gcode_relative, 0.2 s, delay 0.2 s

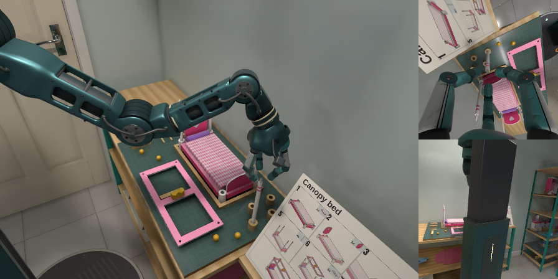R 482 -426 257, 0 0 -100, -34 94 0, 31, tips 0 -24 153, 21 12 153, -21 12 153. Base. Camera -4 -702 790, 56 54 -62, 70 -71 2

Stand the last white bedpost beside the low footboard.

G91 G1 X-0.1 Y-0.3 Z-27.9 A0.0 B0.0 C0.0 S31.4
